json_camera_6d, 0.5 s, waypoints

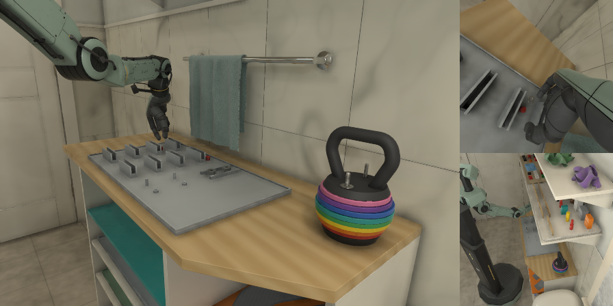R -260 -63 1186, 26 96 10, -47 4 88, 42, tips 19 14 143, 20 98 144, 8 53 89, -13 48 80. Base. Camera 345, 1 -96 -29
{"arm": {"position": [-0.260, -0.063, 1.186], "rotation": [-0.842, 0.274, -0.465, -0.475, 0.035, 0.879], "gripper": 0.042, "thumb": [0.019, 0.014, 0.143], "index": [0.020, 0.098, 0.144], "middle": [0.008, 0.053, 0.089], "ring": [-0.013, 0.048, 0.080]}, "base": [0.000, 0.000, 0.000]}

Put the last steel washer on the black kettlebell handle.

{"arm": {"position": [-0.256, -0.039, 1.184], "rotation": [-0.841, 0.319, -0.437, -0.446, 0.048, 0.894], "gripper": 0.042, "thumb": [0.019, 0.014, 0.143], "index": [0.020, 0.098, 0.144], "middle": [0.008, 0.053, 0.089], "ring": [-0.013, 0.048, 0.079]}, "base": [0.000, 0.000, 0.000]}
